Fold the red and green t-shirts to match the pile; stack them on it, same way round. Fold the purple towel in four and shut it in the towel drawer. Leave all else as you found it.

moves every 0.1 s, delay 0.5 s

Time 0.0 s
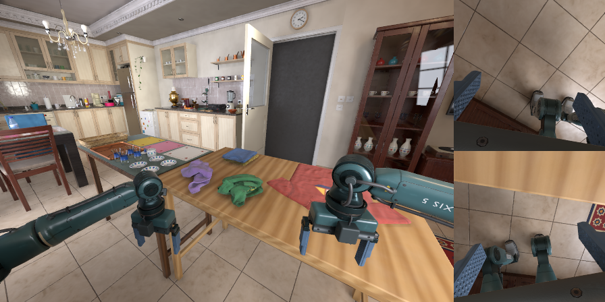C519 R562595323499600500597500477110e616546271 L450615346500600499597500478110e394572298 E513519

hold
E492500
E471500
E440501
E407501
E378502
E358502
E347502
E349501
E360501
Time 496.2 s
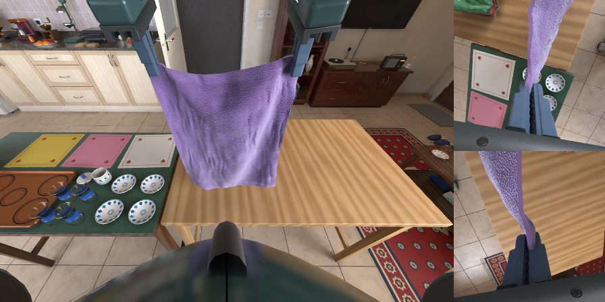C545 R536535336511597524499476597003e592490281 L466535336500597524501524403003e404496283 E500545

B498474500
B497471500
B497468500
B497466499
B497465499
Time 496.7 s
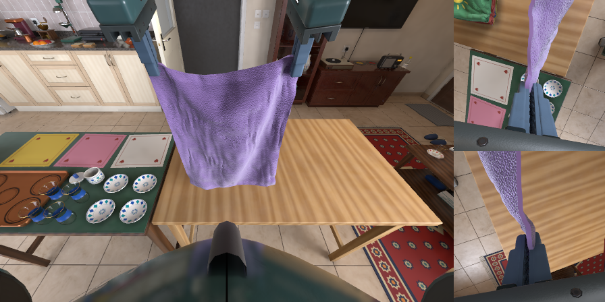C545 R536535337511597524499476597003e592490281 L465535336500597524501524403003e404496283 E500545

B497463499
B497462499
B496461499
B496460499
B496460499
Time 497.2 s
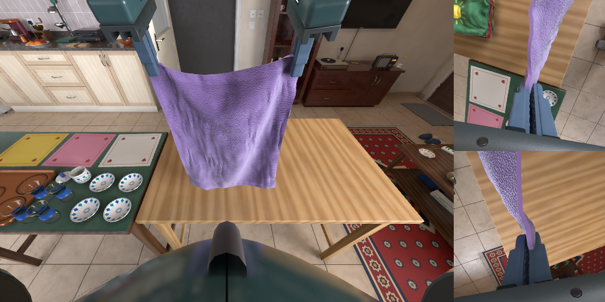C545 R536535337511597524499476597003e592490281 L465535336500597524501524403003e403496283 E500545

B497460499
B497460499
B497460500
B496462500
B496463499
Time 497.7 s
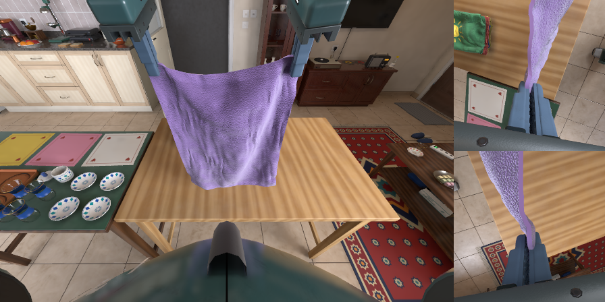C545 R536535337511597524499476597003e592490281 L465535336500597524501524403003e403496283 E500545

B497465499
B497466499
B497468499
B497471499
B498474500
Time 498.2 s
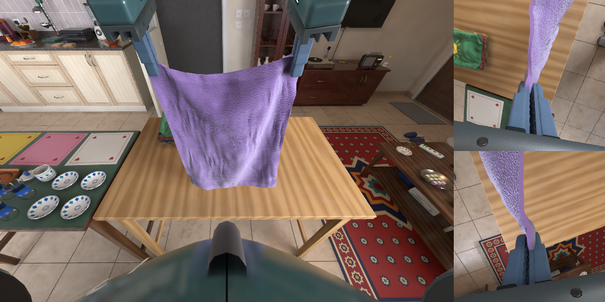C545 R536535337511597524499476597003e592490281 L465535336500597524501524403003e403496283 E500545

B498476500
B498479500
B499482499
B499486499
B499489500
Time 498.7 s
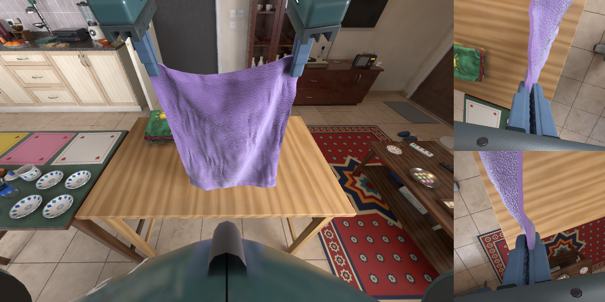C545 R536535337511597524499476597003e590490282 L465535336500597524501524403003e402496283 E500545

B499493500
B500496500
hold
hold
hold
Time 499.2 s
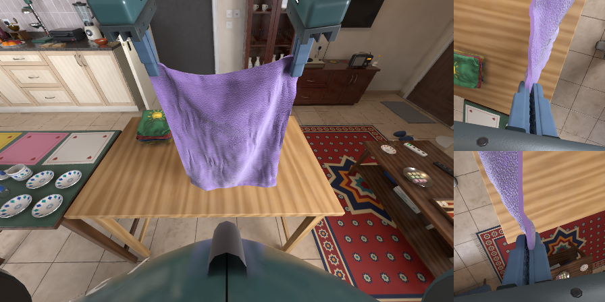C545 R536535337511597524499476597003e592490281 L465535336500597524501524403003e403496283 E500545

hold
hold
hold
hold
hold
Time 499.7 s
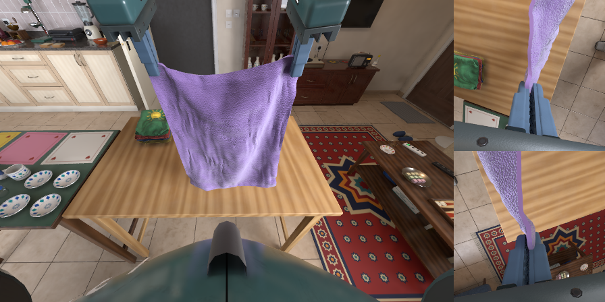C545 R536535337511597524499476597003e592490281 L465535336500597524501524403003e404496283 E500545

hold
hold
hold
hold
hold
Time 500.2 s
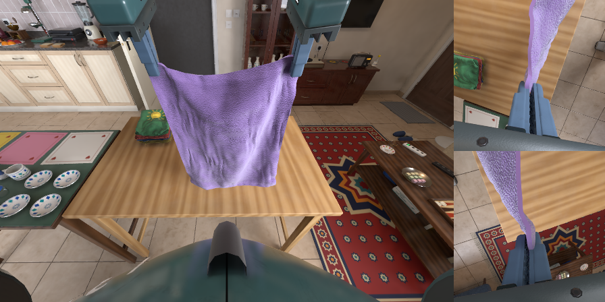C545 R536535337511597524499476597003e592490281 L465535336500597524501524403003e403496283 E500545

hold
hold
hold
hold
hold
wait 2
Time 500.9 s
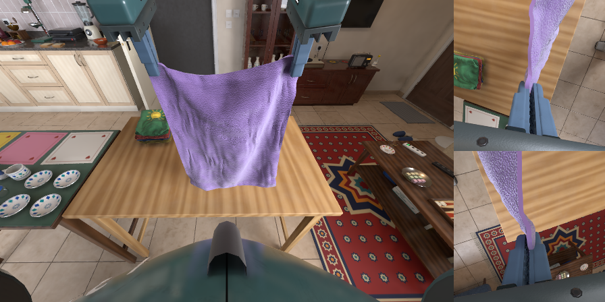C545 R536535337511597524499476597003e592490281 L465535336500597524501524403003e403496283 E500545

R501501492 L499501492
R503502484499499500500 L498501484499499500500
R503501480 L498501480498499500500
R503501481498499500500 L499501481498499500500
R503502482 L498502482498499500500
R503502481498499501500 L498503481498499500500
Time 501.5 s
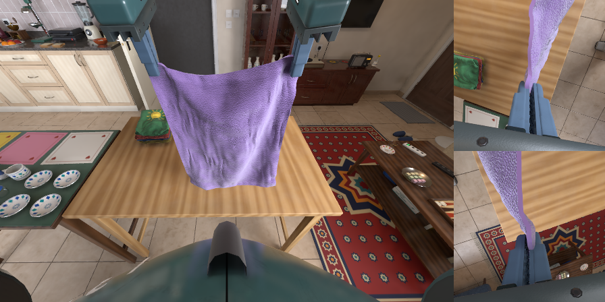C545 R536535335511597523499476597003e592490281 L465535335500597524501524403003e403496282 E500545

R502504479498500500500e508499491 L499505479497499500500e494498492
R502507477497500500500e507498492 L500506477497500500500
R501508476497500500500e506499493 L500507476497500500500
R501508476496500500500e507501494 L501508476497500500500
R501508477496500500500e506501494 L501508477496500500500
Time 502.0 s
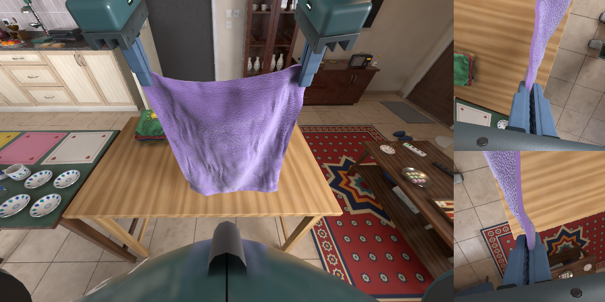C545 R537536326510597522498478598003e596490278 L464536326500598521502521402003e400496280 E500545

R501508478496500500500 L501509478496500500500
R501512484497500500500 L500513484497500500500
R500518490497500500500 L500518490497500500500
R500521494497500500500 L500520495497499500500
R500521495 L500521496497500500500
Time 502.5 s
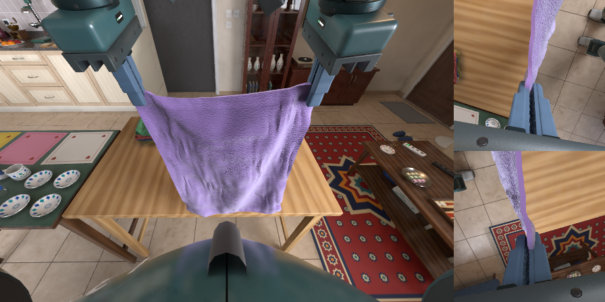C545 R538540313510598516497484599003e601490273 L465540313500599516502516401003e396496275 E500545

R500520497498501500500 L500521497498500500500
R500520499e500504505 L500521499498500500500
R500521501498500500500e499504505 L500520500
R500521501 L500520501
R500520501499500500500 L500520501499500500500e499505504
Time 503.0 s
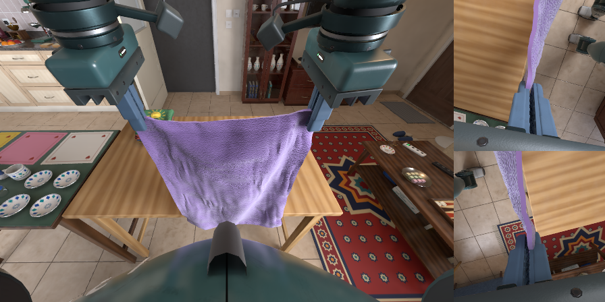C545 R538549307510599511497489599003e603493274 L465549307500599511502511401003e394499276 E500545

R500520500499500500500 L500521501e500504504
R500520500499500500500 L500521501498500500500
R500520501498500500500 L500520501
R500519505498500500500 L500519505498500500500
R500519509498500500500 L500518509498500499500
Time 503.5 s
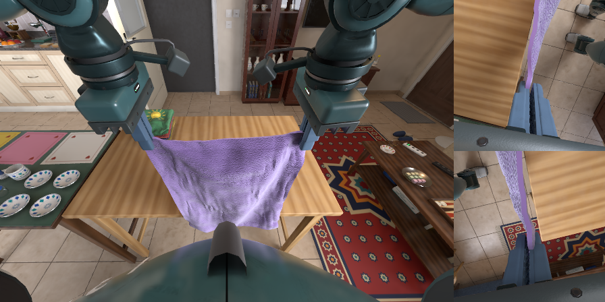C545 R538558307510599509497491600003e603494277 L465558307499600509502509400003e393502278 E500545

R499517511498500500500 L500517511498500499500
R499516511497500500500 L499516511498500500500
R500510507 L500510507
hold
L500500499
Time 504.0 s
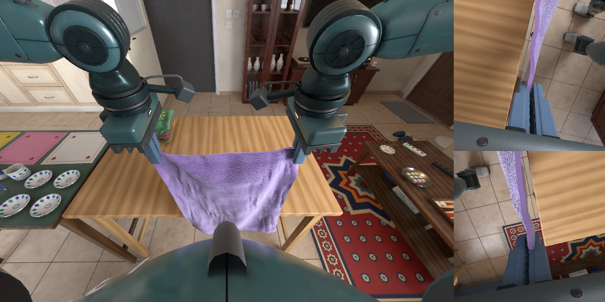C545 R538570309510599506497494600003e602499282 L465570309500600505502505400003e394507283 E500545

hold
hold
hold
hold
R499499500
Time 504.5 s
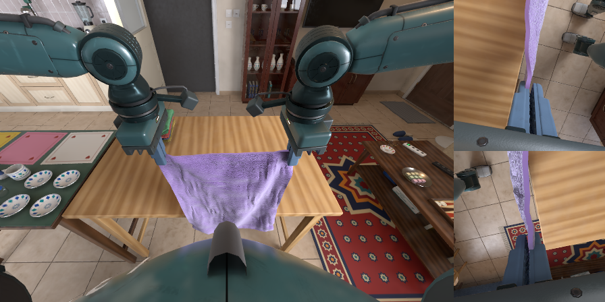C545 R538575312511599504497497600003e601502285 L465575312500600504502504400003e394509285 E500545

hold
hold
hold
hold
R500507504499500500500e497501503 L500507505499500500500
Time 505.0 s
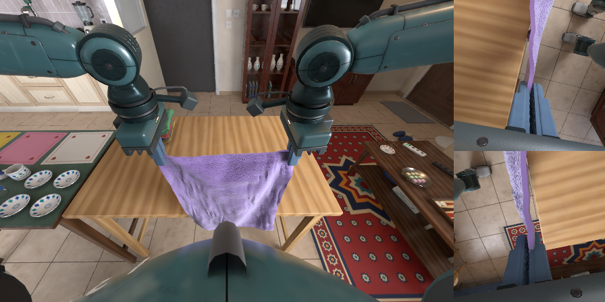C545 R538574312510599504497496600003e601502285 L464575312500600504502504400003e394509285 E500545

R500515509498500500500e495504507 L500514510498499500500
R500518512497500500500 L500518512497499500500
R500517513497500500500 L500517512497500500500
R499514515 L499514514e505505507
R499511517499500500500 L499511518499500500500e506503507
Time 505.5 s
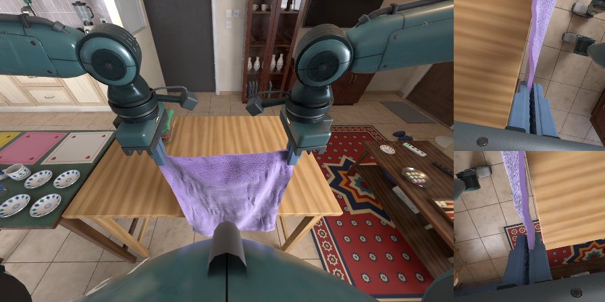C544 R538575313510599503497497600003e600502286 L464575313500600504502504400003e394510285 E500545

R500508519499500500500 L499509520499500500500
R500508520499500500500 L500509520
R499509520499500500500 L500509519499500500500
R499509520499500500500 L500508520
R499508520499500500500 L499508520499500500500
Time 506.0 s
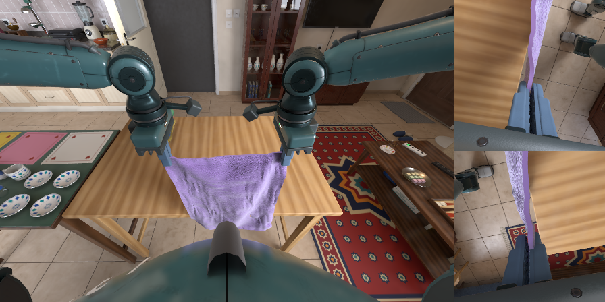C545 R538583320511599500497500600003e598505290 L464583319500600500503500400003e397513289 E500545

R499508520499500500500 L499509520499500500500
R499508519499500500500e490505508 L499509519498500499500
R500508519499500500500e490505507 L500508519
R499508520499500500500e490507508 L500508519499500500500
R500509520499500500500e490510509 L500508520
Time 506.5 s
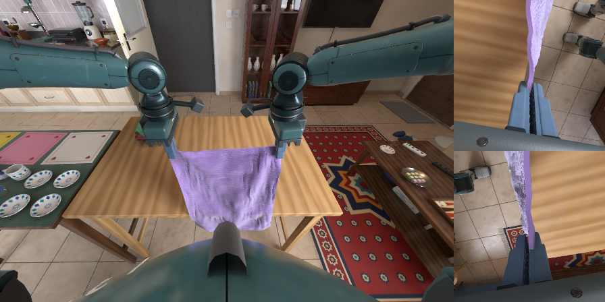C545 R538588330511599498497503600003e594510295 L464588329500600498503498400003e400516293 E500545

R499508521e490509508 L499508521
R499507523501500500500e490508507 L499507523
R499505524 L499506523501500500500
R500505524502500500500 L499505524502500500500
R499506523 L500506523502500500500
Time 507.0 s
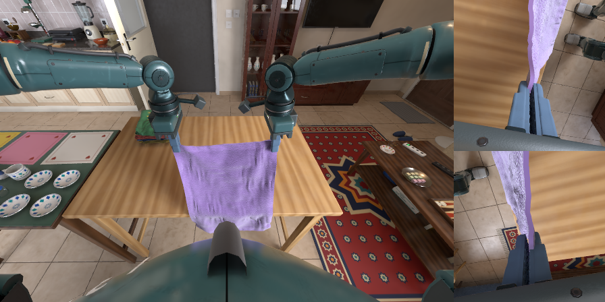C545 R537592340511599495497505600003e589514299 L464592340500600495502495400003e405520298 E500545

R499506523502500500500 L500505524502500500500e513505507
R499505524 L499505524e514505507
R499505524502500500500 L499506523502500500500e513507507
R499505524 L499506523e514508507
R499505521502500500500 L499505522e514508506
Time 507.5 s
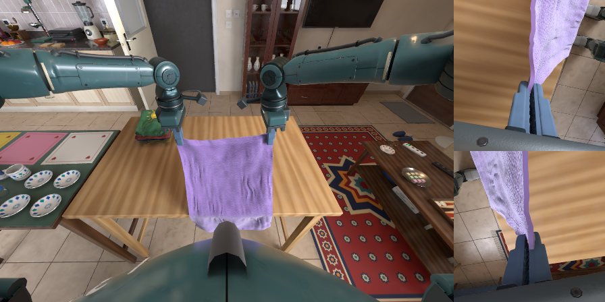C545 R537596354511599497497503600003e582520304 L463596353500600497502497400003e411525303 E500545

R499503514 L500503514501500500500e509505504
Le503500501
L500500500
hold
hold
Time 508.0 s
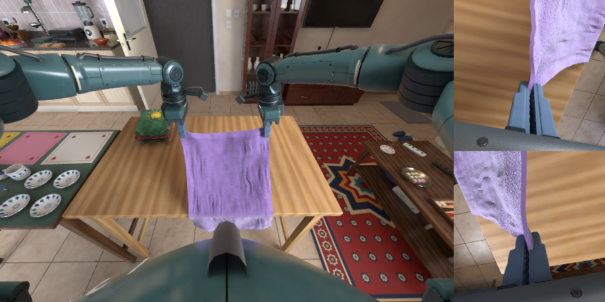C545 R537599366511599500497501600003e575525308 L463599365500600499502499400003e419528307 E500545

hold
L500500499
hold
hold
hold
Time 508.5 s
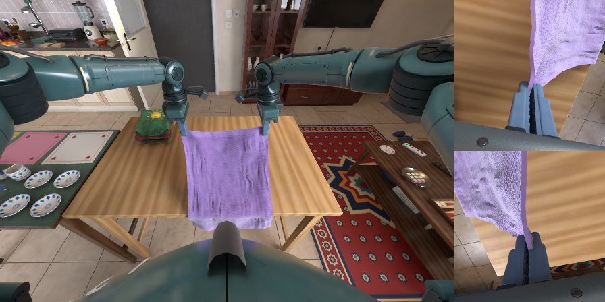C545 R536599367511599500497500600003e574526308 L463600367500600500502500400003e420529307 E500545

hold
hold
hold
hold
hold
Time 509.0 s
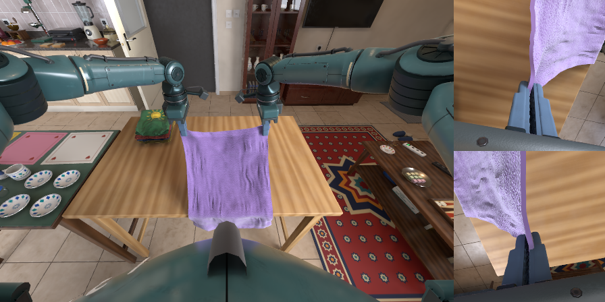C545 R536599367511599500497500600003e574526308 L463600366500600500502500400003e420529307 E500545

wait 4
R500501508502500501500 L500501508502499500500
R500502516505500501500 L500502516505499500500
R500503520506500500500 L499502520506500500500
R500503520507500500500 L499502520506500501500
R499502520507500501500 L499502520507500501500
R500501519507500501500e494501501 L500502520507500500500
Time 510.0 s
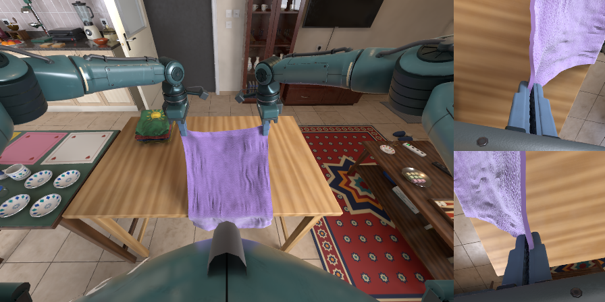C545 R537599368510599501497499600003e574526308 L463600368500600501503501400003e420529307 E500545

R499502518507500500500 L499502518507500500500
R499503517507500500500 L499503517507500500500
R500504516507500500500 L499504516508500500500
R500504516508500500500 L500504516508500500500
R499503516508500500500 L500504516508499500500
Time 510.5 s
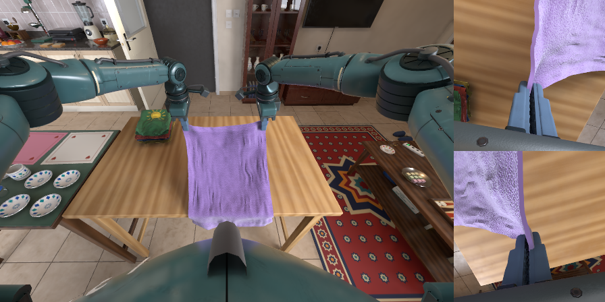C545 R536601378509599513497488599003e570529309 L463601378499599512503512401003e424531309 E500545

R499503515507500501500 L500503515507500500500
R500502509505500501500 L500502509504500500500
hold
L500499500501500500500
R500500500
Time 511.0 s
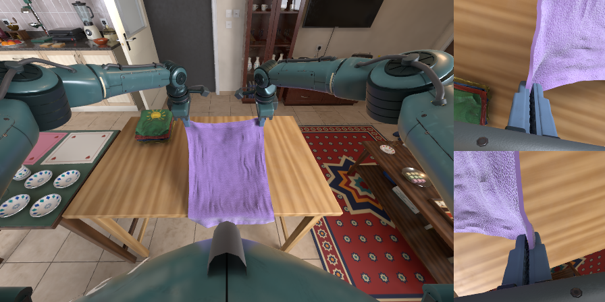C545 R536603387510596525497475597003e568531310 L463603387499597525503525403003e426534309 E500545

hold
hold
hold
hold
hold
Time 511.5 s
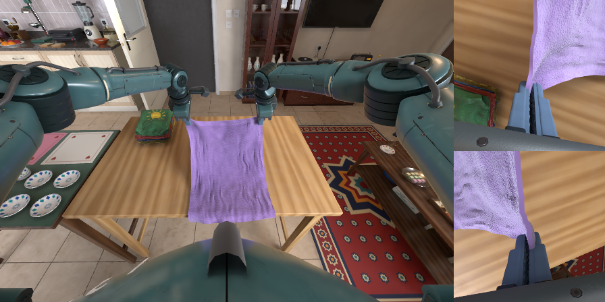C545 R536603389509595530498471596003e568532310 L463603389499596529503529404003e426535309 E500545

hold
hold
hold
hold
hold
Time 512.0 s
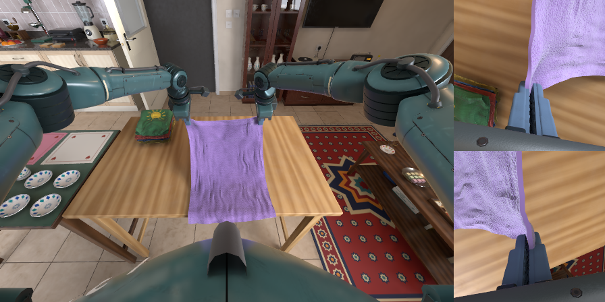C545 R536603389509595529498471596003e568532310 L462603389499596529503529404003e426534309 E500545

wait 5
R502505497 L501505496e499497500
R503510494500500499500 L503510492
R504513493 L503512490
R504512493 L503512490
R503509492 L502510488501500500500
R503506489 L502507486
R503505487501500500500 L502504485
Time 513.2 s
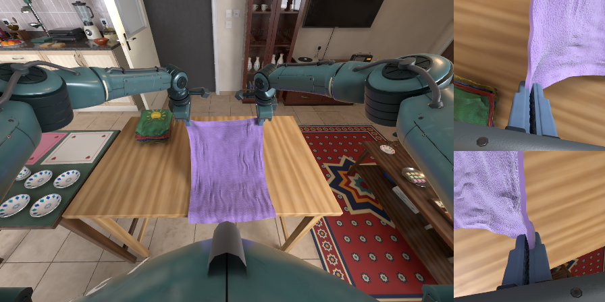C545 R537605389509595529498471596003e568532310 L463605388499596529503529404003e426534309 E500545

R503505487 L501505485
R502505488 L502505486501500500500
R502505488501500500500 L502505486
R501503485502500500500 L502503483502500500500e492491496
R502501483503500500500e515494495 L501501482503500501500
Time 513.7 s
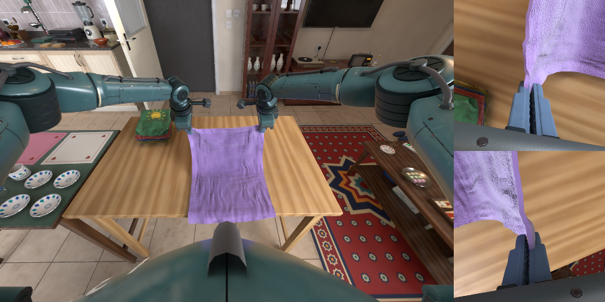C545 R539610383510595530497470595003e574531309 L464610381499595530503530405003e421533308 E500545

R502501482503500500500e516495494 L502500482504500500500
R502501483504500500500e517498494 L502501482504500500500
R502501484504500500500e517501494 L501501482503500500500
R501500483503500500500 L502500482503500500500
R502501483503500500500 L502501482503500500500
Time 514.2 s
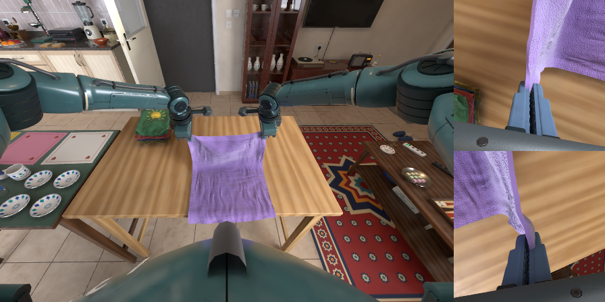C545 R539612377510594532497468595003e578529308 L465612373499595532503532405003e417531306 E500545

R502501483504500500500 L501501482504500501500
R502503483504500501500 L501503482504500501500e491501496
R502505483505500501500e512504495 L501505483505500500500e488508496
R501506484505500500500e514511495 L502506484505500500500e490510497
R501506484505500500500 L501506483506500500500e492506497
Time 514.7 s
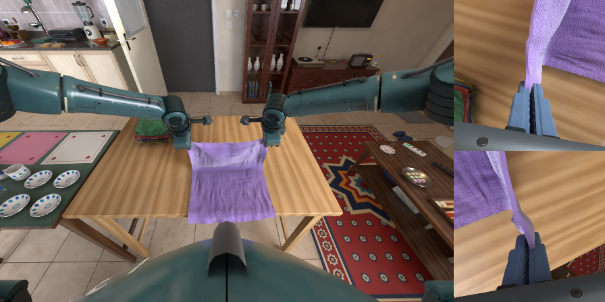C545 R540612367510592539497461592003e588527304 L466612362499592539503539408003e412526303 E500545

R501506485505500500500 L502506483506500500500
R501506484505500500500 L501506483505500500500
R501507484505500500500 L501506483505500500500
R501506485505500500500 L501506485505500500500
R501504490 L501504490
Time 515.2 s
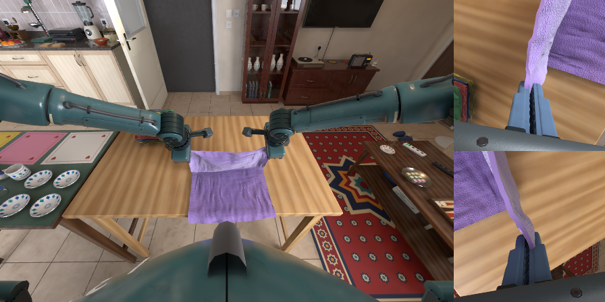C545 R541615358509588546497454589003e594530301 L467614353499588547502547412003e407529301 E500545

R500501496502500500500
hold
hold
hold
R501502494502500500500 L500502493503500500500
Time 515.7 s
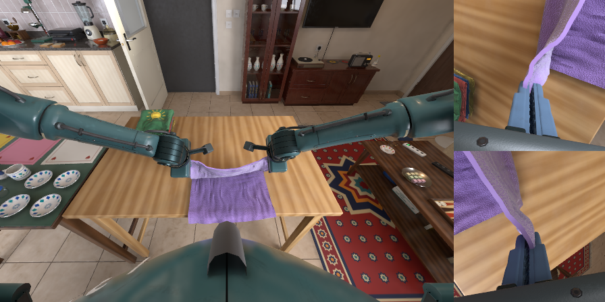C545 R541618351509584554497446584003e597532300 L467617345499584554502554416003e405532301 E500545

R502505488504500500500 L501505486505500500500
R502509485506500501500 L501509483506500500500
R501511485506500501500e505516498 L501512485506500501500
R501513486506500500500e507523497 L501513486506500501500
R501513486506500500500e505516499 L501513486506500500500e498524500
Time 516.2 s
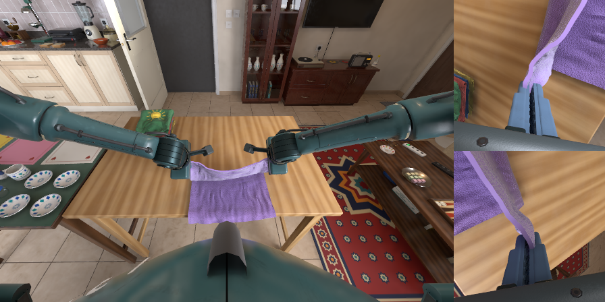C545 R542618350509583555497445584003e598533300 L467618344499584555503555417003e405532301 E500545

R501512486506500500500e502518499 L501512485505500500500e498525498
R500512486505500500500e502519498 L501512486506500500500e501521500
R501513487505501500500e504524496 L501513486506500500500e500525498
R502513487506500500500e505526494 L501513486506500500500e500528496
R501512486506500500500e504523494 L501512486506500500500e501525497
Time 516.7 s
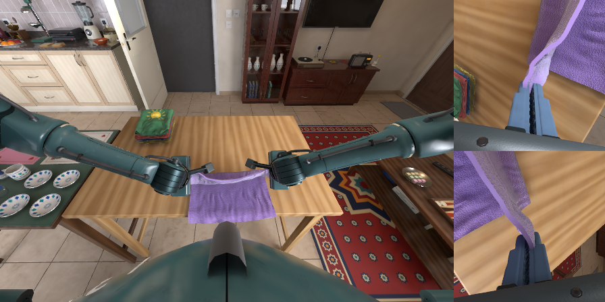C545 R542623342509577563498437577003e600540299 L468623336498577563502563423003e405540301 E500545

R501512486506500501500 L501513486506500500500e504524497
R501514488506500501500e501522494 L501514488505500500500e503524496
R501516490505500500500e502526492 L501515490505500500500e501527493
R501516492505500500500e500524493 L501516491505500501500e503525493
R500515492505500500500e498519495 L500516491505500501500e505522495
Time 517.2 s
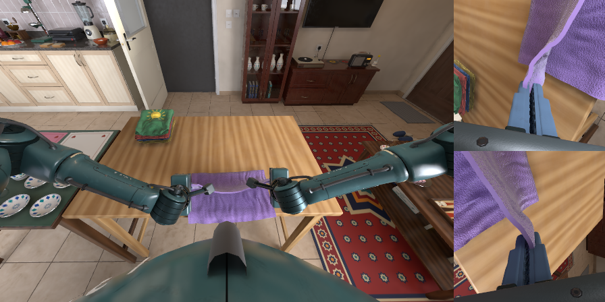C545 R543629335509571570498430571003e602550297 L468629329498571570502570429003e405551300 E500545

R500516491505500500500e498521493 L500516491505500500500e503522493
R501516491505500500500e500524489 L500516491505500500500e501525489
R501516491505500500500e500521490 L500516492505500500500e502524489
R501516492505500500500 L501516492505500500500e502523488
R500517494505500500500 L501517493504500500500e501523487
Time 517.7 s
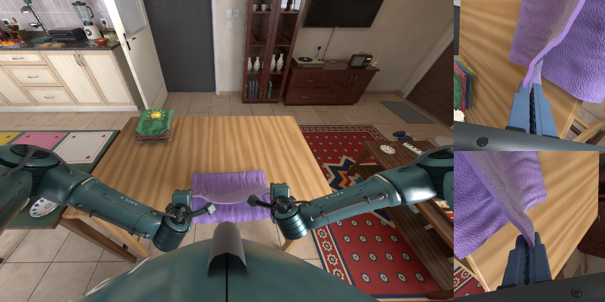C545 R543638329509563577498423564003e602564294 L469638323498564577501577436003e406566297 E500545

R500518496504500500500e497518492 L500518495504500500500
R500519496503500501500e499520488 L500519496504500500500
R500518496503500501500e498517489 L500518496504500500500
R500511498 L500511497
hold
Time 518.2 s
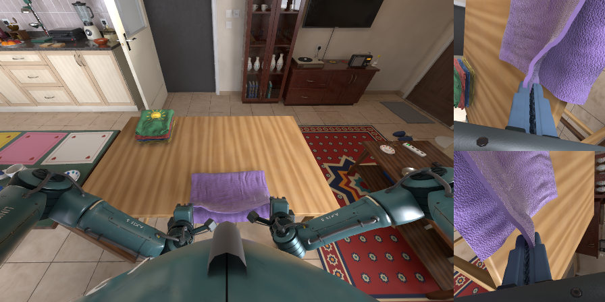C545 R544646325509557582498418557003e602573290 L469646319498557582502582443003e407576293 E500545

R500500500
hold
hold
R500500500501500500500
R500500499 L500501500
